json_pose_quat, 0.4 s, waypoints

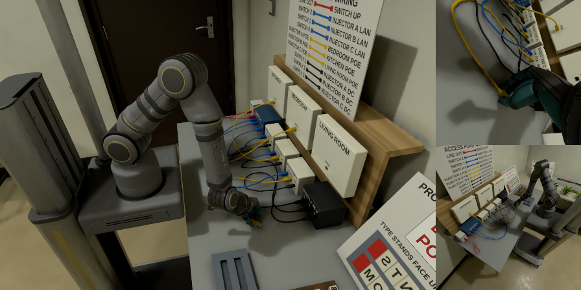R 380 -107 764, 16 -16 -97, 70 72 0, 11, tips 13 27 104, 20 50 105, 5 50 105. Base. Camera 221 -643 1455, 10 81 -58, 98 -18 -7
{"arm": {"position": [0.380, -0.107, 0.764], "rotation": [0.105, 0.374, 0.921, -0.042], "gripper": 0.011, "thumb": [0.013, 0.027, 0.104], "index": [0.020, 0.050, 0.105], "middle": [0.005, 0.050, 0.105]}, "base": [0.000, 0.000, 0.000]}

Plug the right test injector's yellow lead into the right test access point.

{"arm": {"position": [0.383, -0.106, 0.789], "gripper": 0.000, "thumb": [0.014, 0.044, 0.098], "index": [0.018, 0.042, 0.102], "middle": [0.005, 0.042, 0.101]}}
